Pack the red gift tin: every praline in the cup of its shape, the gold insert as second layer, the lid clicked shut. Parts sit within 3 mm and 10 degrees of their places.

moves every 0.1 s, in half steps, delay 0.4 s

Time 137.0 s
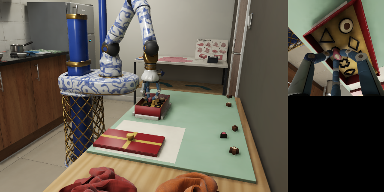C517 R510587538500600499523499403021t500482646i518510646m484509646e488463587

R498502501500498500500
R500502500
R500504500
R500506500
R500506500
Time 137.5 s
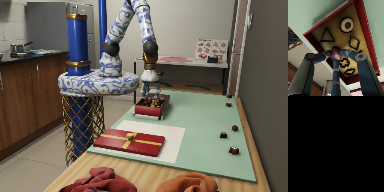C517 R510587538500600499524499403021t500482646i518510646m484509646e488463587

hold
hold
hold
Rt500501500i498499500m501500500
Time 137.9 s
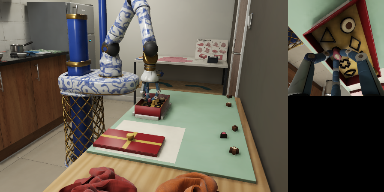C517 R510588538500600499525499403021t500482646i518510646m484509646e488463587

Rt500501500i499500500m501500500
Rt500499500i501500500m499500500
Rt500498500i502501500m498501500
Rt500497500m498501500
Rt500497500i503502500m497502500
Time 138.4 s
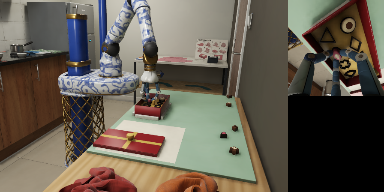C517 R510589538500600499525499403022t500482647i518510646m484510646e489464586

Rt500495500i503502500m496502500
Ri502501500
Rt500497500
hold
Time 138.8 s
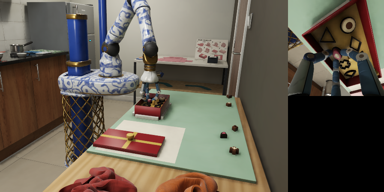C517 R510589538500600499525499403026t500480647i519511646m482511647e489464586

R500490500
R500474500
R504460501
R510454500
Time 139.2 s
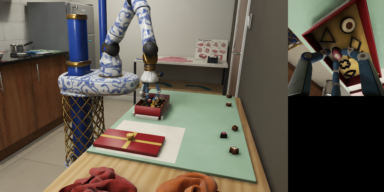C517 R510589538500600499525499403033t500475647i522512646m478512647e489464586

R534460504
R568472508500498498500
R598484511499496496500
R614492513499496494500
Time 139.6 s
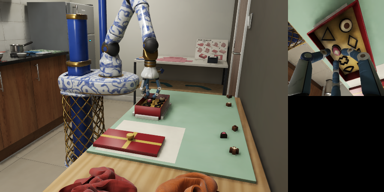C517 R510582538501600499525499403034t500475647i522512646m478512647e486461589

R620496516498496491500
R620498516498494489500
R620500514497494487500
R622502515497494487500
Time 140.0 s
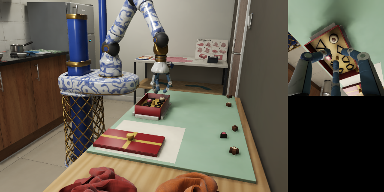C517 R526577540502600499527498404034t500475647i522512646m478512647e489462592

R621502517496494489500
R622502515496494489500
R622504515496492489500
R622506515497492487500
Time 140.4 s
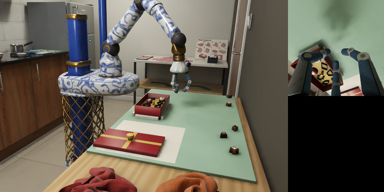C517 R552576544509600498530495405034t500475647i522512646m478512647e498468593

R622508515497494487500
R620510514496494489500
R620514512496494489500
R619520512496496489500
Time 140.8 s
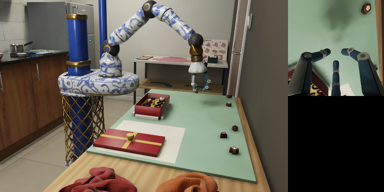C517 R575577547515599497534492406034t500475647i522512646m478512647e509477594

R602530510498496489500
R579542506498496491500
R549544501497498493500
R523538499
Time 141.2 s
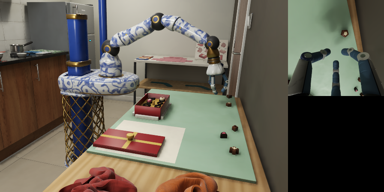C517 R604579551522597495538487408034t500475647i522512646m478512647e521493593

R507524497
R500510498
hold
hold
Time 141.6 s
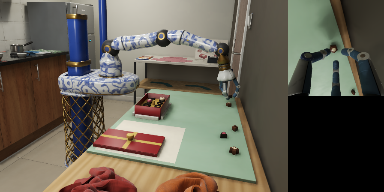C517 R619587553526596495539484409034t500475647i522512646m478512647e528515589

hold
R500506500500498500500
R500512500
R498520500500498498500
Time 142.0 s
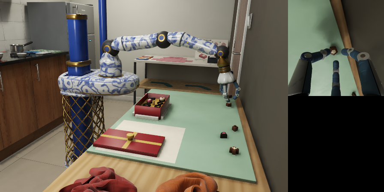C517 R619589553527596495539484409034t500475647i522512646m478512647e529517589

R498524500500498498500
R500522502
R501520502
hold
R500504500
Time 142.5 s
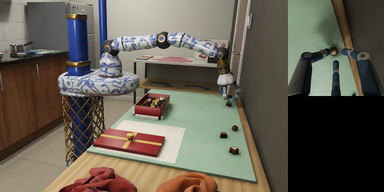C517 R619592553528596495540484410034t500475647i522512646m478512647e529518589

hold
hold
Rt500503500i498499500m502499500
Rt500505500i496498500m504498500
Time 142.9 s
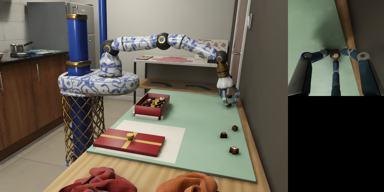C517 R619596553528596495540484410034t500475647i522512646m478512647e529520589

Rt500505500m504498500
Rt500505500i496498500m504498500
Rt500505500i496498500m504497500
Rt500501500i498499500m502499500
Rt500503498i496498498m504498498
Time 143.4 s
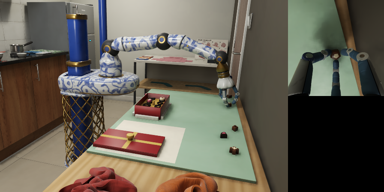C517 R619596553528596495540484410028t500478647i520511647m480511647e529520589

hold
R500498500
R500486498
R499472498
R489456495
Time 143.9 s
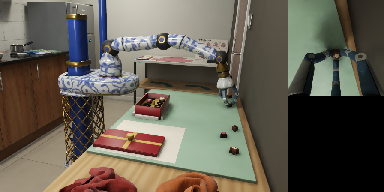C517 R619596553528596495540484410024t500481647i518510647m482510647e529520589

R476442490500502500500
R446444477500506500500
R414456465500512500500
R394470461500516500500e450392511
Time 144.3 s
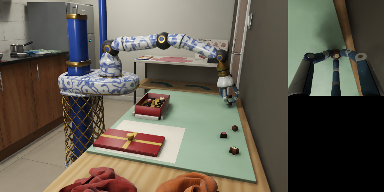C517 R619593553528596495540484410023t500481646i517510646m483510647e529518589

R389480457500518500500e449410508
R389486455498520500500
R388490453498522500500
R387494455500522500500
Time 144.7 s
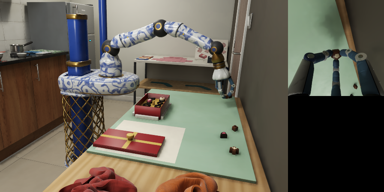C517 R608583548529596494536483408023t500481646i517510646m483510647e523499590

R388494453500522500500
R388496453500522500500
R389496455500522500500
R389498455500522500500
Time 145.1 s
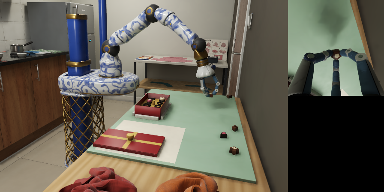C517 R585579538529595489522482404023t500481646i517510646m483510647e511481591

R390498453498522500500
R390500453498522500500
R389500455500522498500
R391502456500520498500
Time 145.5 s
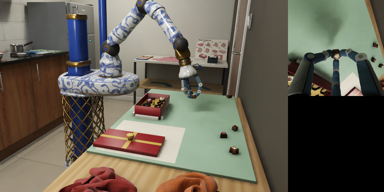C517 R561579528529594484506482402023t500481646i517510646m483510647e500471588

R397506457500518500500
R414510465500514502500
R433516472500510502500
R459524484
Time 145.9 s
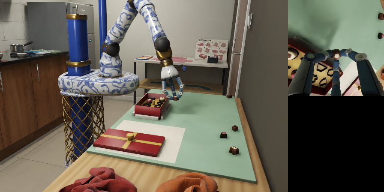C517 R537579518527594479489481402023t500481646i517510646m483510647e489466583

R481530493500502500500
R492526498
R498518500
R500510500
